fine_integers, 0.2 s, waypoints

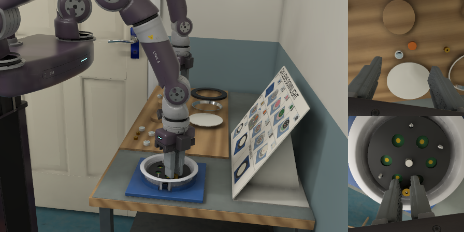R 484 -78 50, 0 0 -100, 61 79 0, 17. L 370 377 140, 1 -1 -100, 18 98 -1, 72. Base. Camera 718 -951 553, -25 90 -36, 96 28 4
48437,-7802,5010,10135,29717,-39,1722,37014,37734,14003,2883,31221,-141,7247,0,0,0

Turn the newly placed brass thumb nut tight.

48343,-8223,4928,2372,31311,-48,1721,37021,37733,14003,2883,31221,-119,7247,0,0,-1
